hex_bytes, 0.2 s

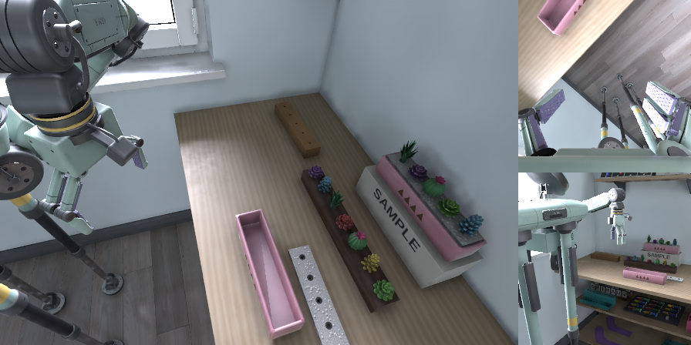R -215 365 266, 1 100 0, -42 1 -91, 120. Base. Camera 1423, 3 75 66, 100 -4 0

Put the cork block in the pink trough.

800800800800800800001800800800
